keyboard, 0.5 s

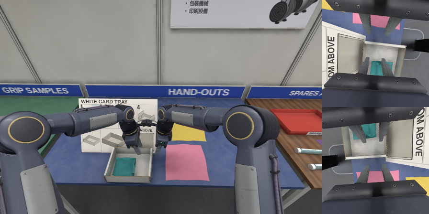R -17 604 459, -22 98 -3, 0 3 100, 37. L -105 605 458, 21 98 -3, 1 -3 -100, 35. Base. Camera 1512, 0 61 80, 100 0 0

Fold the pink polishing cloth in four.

R> d65 r3 w2 i1 l4 L> d50 r3 w2 j4 z4
